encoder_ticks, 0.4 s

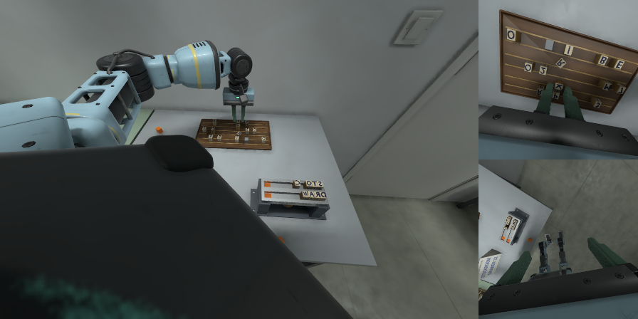R joints 147 35 -73 102 -58 115 -102, 402 -158 394, 0 0 -100, 0 -100 0, 110. L joints 111 67 -86 86 88 -87 -114, 525 476 70, 0 0 -100, -74 67 0, 22. Torso joints 382. Base. Head 50 51. Camera 173 58 478, 41 48 -78, 76 -65 0
3723,2444,1213,3205,1392,3355,884,110,3315,2809,1074,3022,3045,1053,755,22,382,0,0,2048,2612,2630

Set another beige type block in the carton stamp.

3723,2444,1213,3205,1392,3355,884,110,3295,2803,1071,2993,3035,1077,720,22,382,0,0,2048,2611,2629
